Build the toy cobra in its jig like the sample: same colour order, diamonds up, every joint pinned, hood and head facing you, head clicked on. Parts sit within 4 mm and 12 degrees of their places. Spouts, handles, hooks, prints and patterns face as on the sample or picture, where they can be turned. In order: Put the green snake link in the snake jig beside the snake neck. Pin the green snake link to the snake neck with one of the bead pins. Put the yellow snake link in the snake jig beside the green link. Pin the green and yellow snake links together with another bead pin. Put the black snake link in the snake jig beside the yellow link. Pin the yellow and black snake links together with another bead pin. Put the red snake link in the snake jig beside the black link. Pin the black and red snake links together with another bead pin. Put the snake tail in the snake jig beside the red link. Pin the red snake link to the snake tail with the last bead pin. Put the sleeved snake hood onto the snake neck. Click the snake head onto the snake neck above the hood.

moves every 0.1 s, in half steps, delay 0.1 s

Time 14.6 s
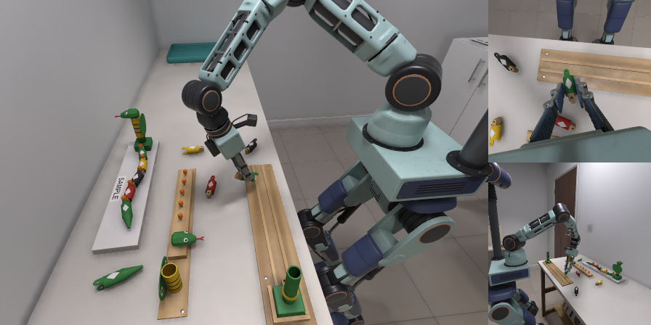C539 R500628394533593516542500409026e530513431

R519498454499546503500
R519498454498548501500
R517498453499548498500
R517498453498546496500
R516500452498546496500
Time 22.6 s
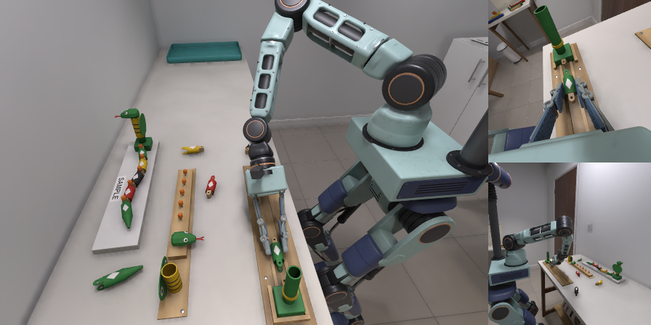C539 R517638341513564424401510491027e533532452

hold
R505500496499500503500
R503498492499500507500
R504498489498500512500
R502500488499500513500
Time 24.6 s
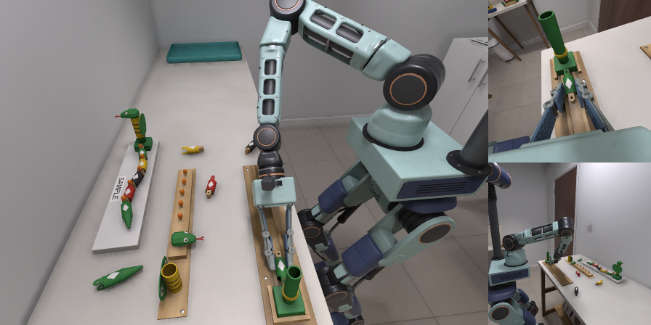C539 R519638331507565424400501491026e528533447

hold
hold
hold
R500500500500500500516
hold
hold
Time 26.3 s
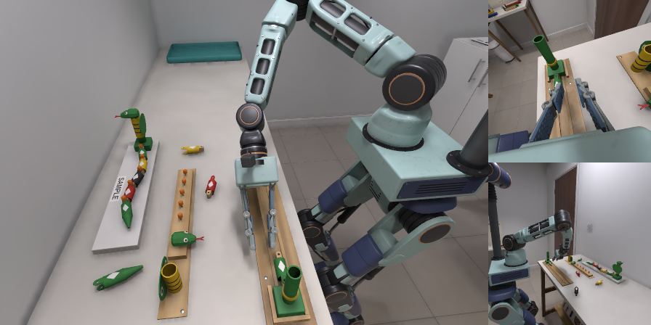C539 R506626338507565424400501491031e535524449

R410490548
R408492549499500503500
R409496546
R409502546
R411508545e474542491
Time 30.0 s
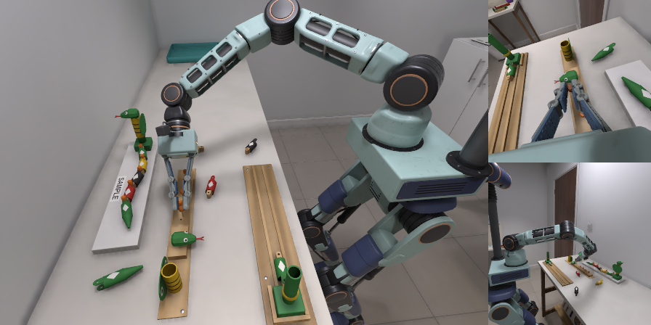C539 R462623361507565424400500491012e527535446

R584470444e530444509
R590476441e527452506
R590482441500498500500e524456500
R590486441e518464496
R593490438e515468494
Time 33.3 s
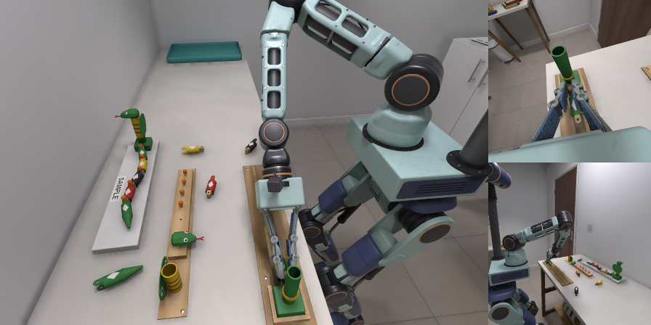C539 R520629321507566425400499491012e527525438

R500518500
R500516500
R499512498
R497506499500500500516
hold
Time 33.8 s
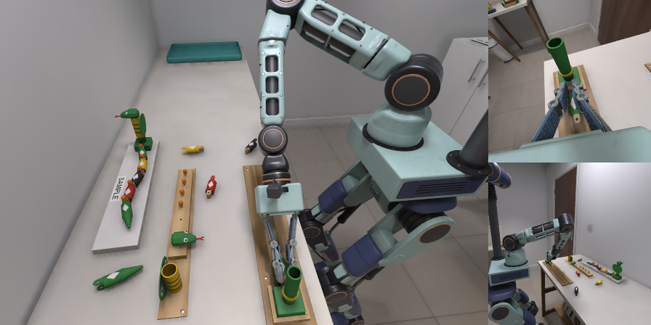C539 R520633321507566425400500491012e525528438

hold
hold
hold
hold
R503486501
R500474504500502500500
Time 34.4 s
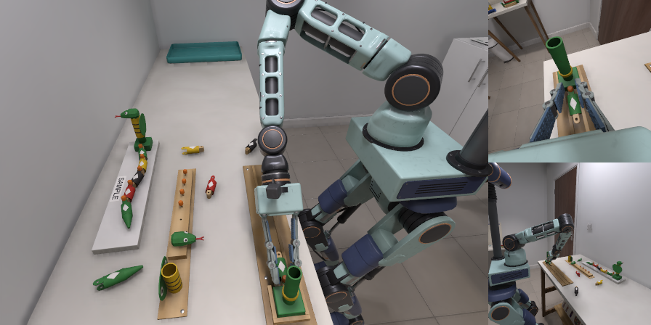C539 R520633321507566425400500491028e525527438

R487468525500510500500
R473470549500516500524
R461476571500524500500
R454482585498530501500
R449488594498534501500
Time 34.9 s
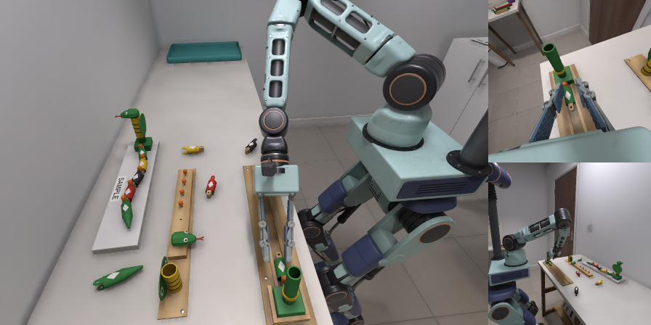C539 R515625331498566425400499503037e534521446

R449492594500534500500
R448494590500532500500
R449496592500532500500
R449496594500532500500
R448498597500534500500
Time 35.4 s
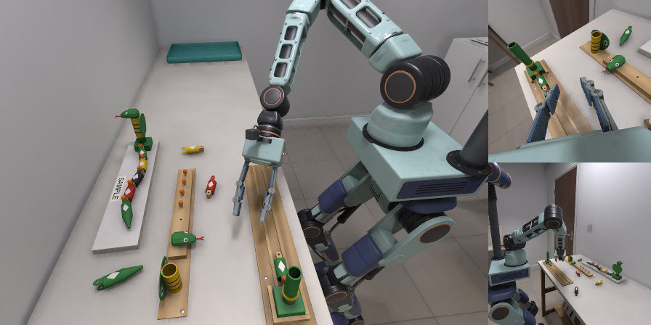C539 R500623360472565430407499537052e557519466

R448500595500534500500
R448500595500534500500
R449502594500532500500
R448502597500534500500
R448504597500534500500
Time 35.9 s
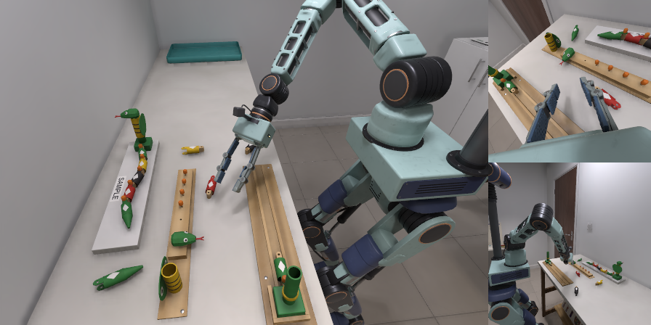C539 R486623386451565442423500564052e571520473

R449504594498534501500
R449504594500534500500
R448504595501534502500
R448508595501534502500
R450510596500534500500e502510504
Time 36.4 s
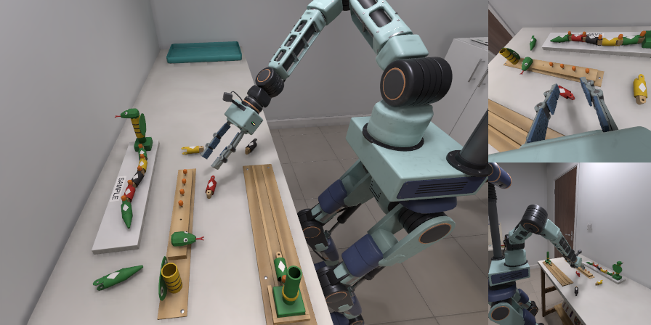C539 R474624410436565458445500583052e576523476

R448510597500534500500e496508502
R450512591501532502500e493514503
R456516585501530502500e489518505
R461516571500526500500e487520506
R472518556500520500500e489520505
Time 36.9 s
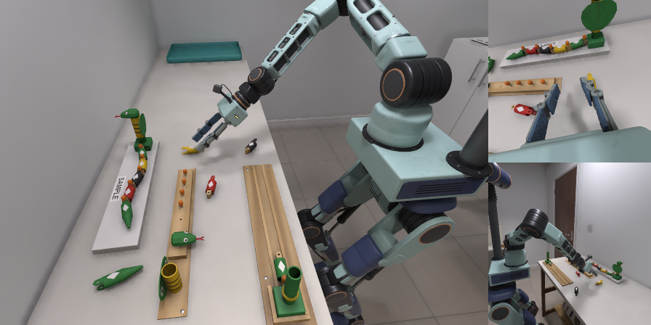C539 R460628438426564480474500597052e574528478

R479520542500514500500e492520506
R487516525501510502500e493518505
R492512512e495514504
R499508503e496508502
Re498504501
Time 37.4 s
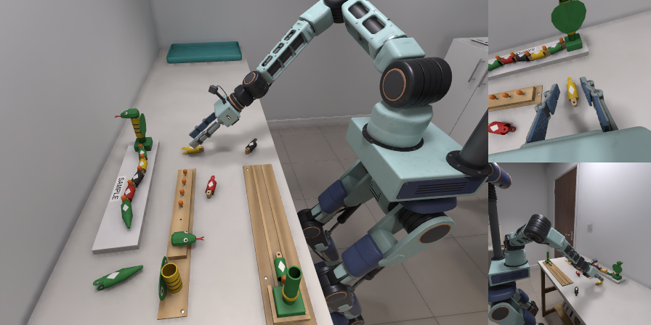C539 R456632446424564487484500599052e573532479

R500502500
hold
hold
hold
R501510497
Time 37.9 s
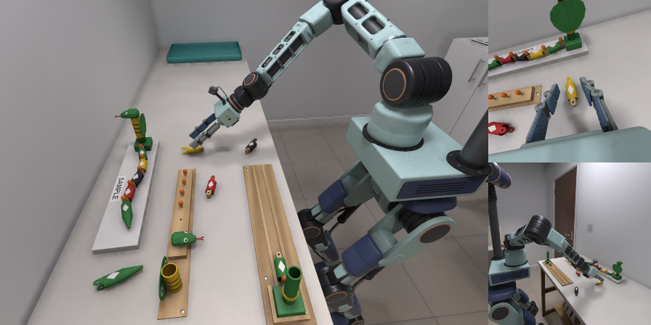C539 R456632446424564487484500599052e573532479

R501522497
R501530497499500498500
R502532499
R500526500
R501516502
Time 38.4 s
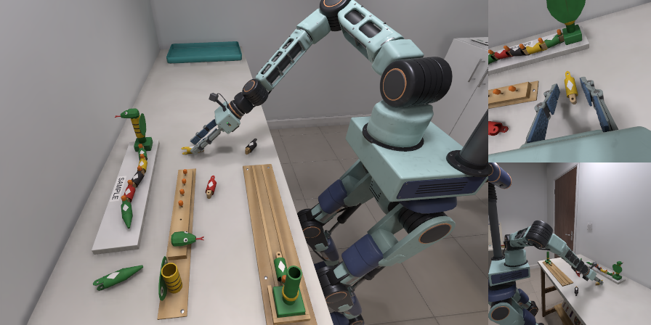C539 R456640446425564487484501599052e572539481

R500506500
hold
hold
R500500500500502500472
hold
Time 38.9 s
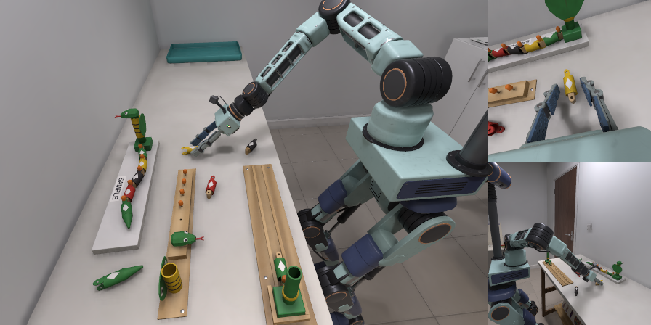C539 R456641446424564487484500599052e571540481

hold
hold
hold
hold
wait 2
R500488500
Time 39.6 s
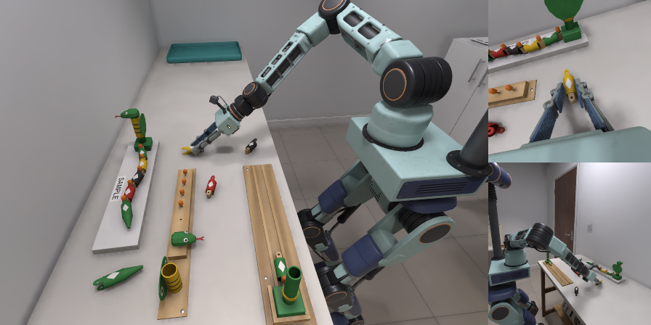C539 R456641446424564488485500599026e571540481

R503476497500498500500
R515466480500490500500
R526462460500480500500
R539468439500472500500
R549476426500466500500
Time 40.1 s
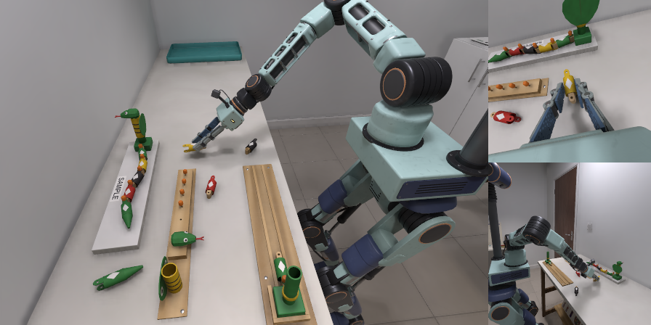C539 R460633439426564480474500597026e574533480

R552482423500464500500
R552484423500464500500
R552488423500462500500
R552490423500462500500
R552492423500462500500
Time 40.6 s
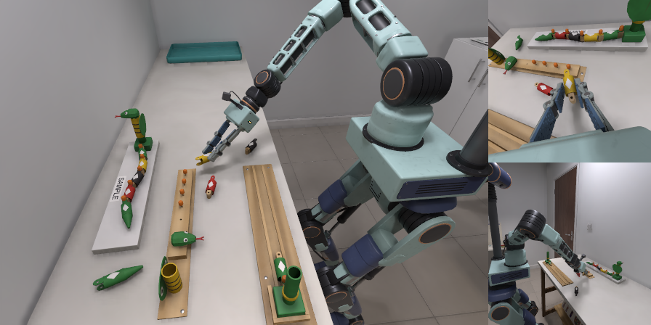C539 R474628418437564457443500582026e579528479

R553494422499464498500
R552496423497464499500
R552496423498462501500
R552496423500462500500
R552498423499464498500
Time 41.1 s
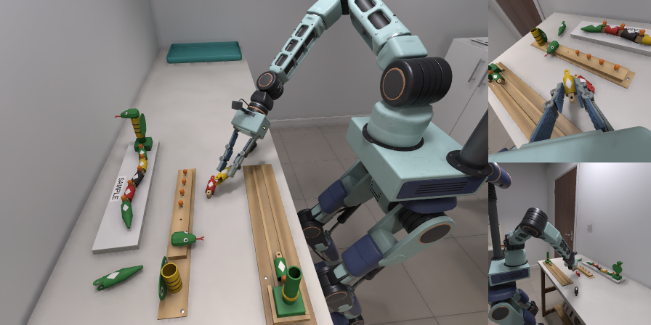C539 R490627394458564436416500555026e574525476

R552500423499464498500
R552502425500464500500
R552504425500464500500
R554506424500464500500e453510481
R551510427500464500500
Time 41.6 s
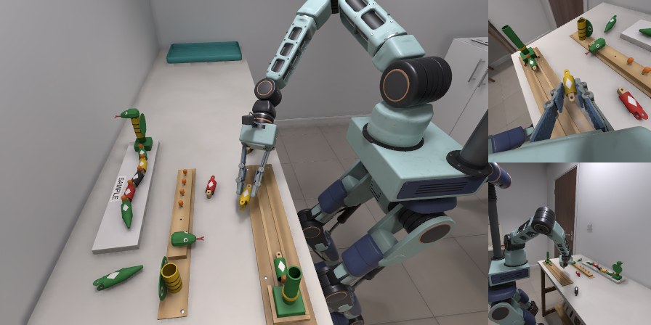C539 R504627373482564426403500523026e563525472

R551512427499464498500
R547516432499468498500
R540520441500472500500
R531522456500478500500
R521524469500484500500
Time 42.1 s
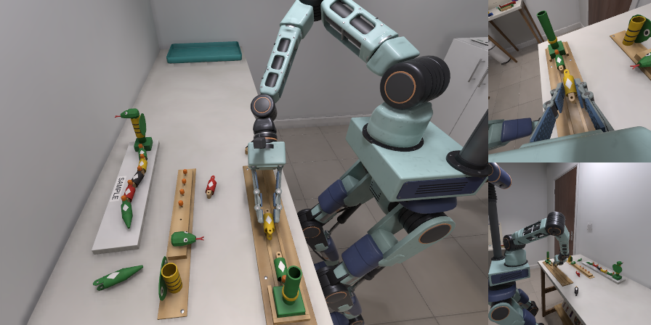C539 R515632355504564423400501495026e547528464

R514522483
R506516493500496500500
R501508497
R500504500
R500502500
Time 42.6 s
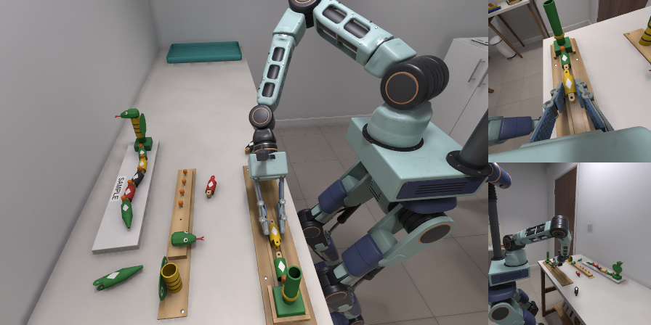C539 R517636353508564424400501490026e544532462

hold
hold
R499508498499502498500
R501516497
R501512493499500498500
R501504487
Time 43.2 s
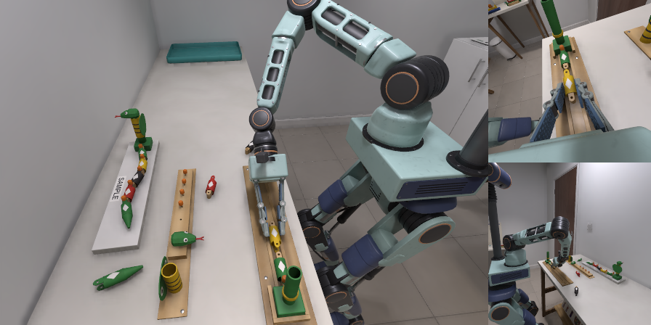C539 R517638352508564423400501491027e542534462

R503502477
R503502472
R505502476
R503502486
R503502492
